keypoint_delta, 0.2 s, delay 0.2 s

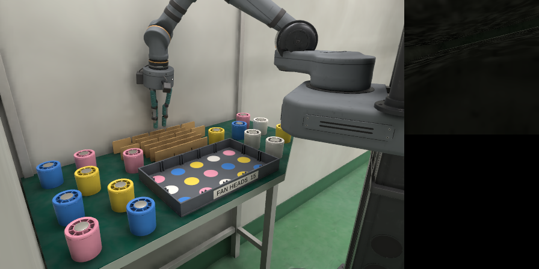R -161 305 916, -9 99 12, 38 -8 92, 23. Base. Camera 389, 0 36 93, 100 1 0

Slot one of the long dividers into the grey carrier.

R496515502499500503499499503
